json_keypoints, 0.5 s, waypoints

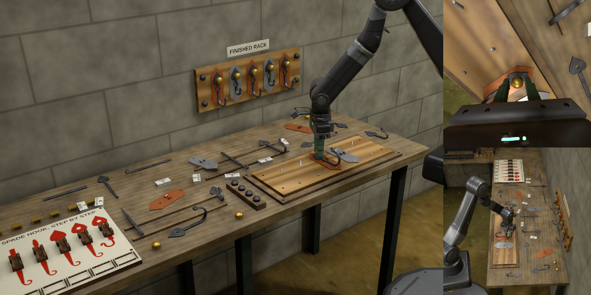R 482 246 848, 0 0 -100, 77 -63 0, 33. Base. Camera -402 1426 1572, 69 -58 -43, -66 -75 -5
{"arm": {"points": [481.5, 246.1, 968.2, 461.4, 262.8, 848.1, 502.4, 229.2, 848.3]}, "base": [0.0, 0.0, 0.000]}

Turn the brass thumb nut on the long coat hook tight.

{"arm": {"points": [482.2, 246.4, 968.3, 455.8, 246.8, 848.2, 508.8, 245.5, 848.3]}}
